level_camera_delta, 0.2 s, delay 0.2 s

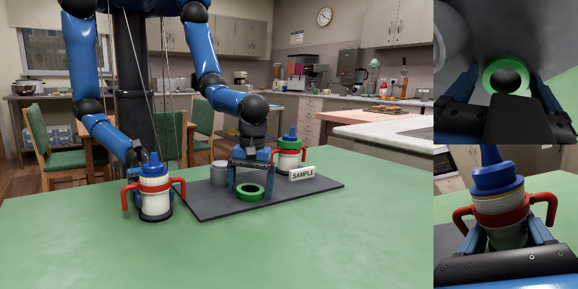R -145 280 575, 44 14 -89, -90 0 -45, 65. L 93 300 658, 0 100 0, 94 0 -34, 94. Camera 326, 0 25 97, 100 -1 0

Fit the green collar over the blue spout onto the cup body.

R500500500500500500492 L500500500500500500477
